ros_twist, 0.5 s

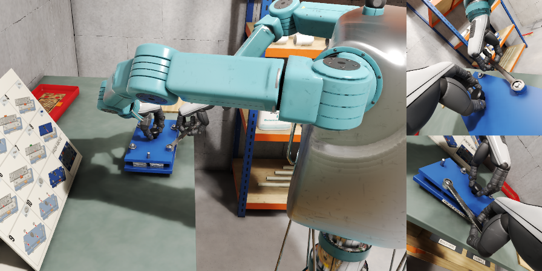R 489 -58 46, 0 0 -100, 93 36 0, 0, tips 17 42 106, 19 52 108, 7 45 63. L 565 26 74, 1 -26 -96, -5 96 -26, 21, tips 16 -29 124, 26 -65 126, 6 -65 125. Base. Camera -35 855 635, 41 -77 -49, -87 -49 5

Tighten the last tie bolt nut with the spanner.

right_twist: {linear: {x: -0.045, y: 0.004, z: -0.011}, angular: {x: 0.00, y: 0.00, z: -0.39}}
right_gripper: {position: 0.000}
right_thumb: {thumb_x: 0.000, thumb_y: 0.000, thumb_z: 0.000}
right_index: {index_x: 0.000, index_y: 0.000, index_z: 0.000}
right_middle: {middle_x: 0.000, middle_y: 0.000, middle_z: 0.000}
left_twist: {linear: {x: 0.002, y: -0.005, z: -0.034}, angular: {x: 0.00, y: 0.00, z: 0.00}}
left_gripper: {position: 0.006}
left_thumb: {thumb_x: 0.000, thumb_y: 0.000, thumb_z: 0.000}
left_index: {index_x: 0.000, index_y: 0.000, index_z: 0.000}
left_middle: {middle_x: 0.000, middle_y: 0.000, middle_z: 0.000}
cmd_vel: {linear: {x: 0.000, y: 0.000}, angular: {z: 0.000}}
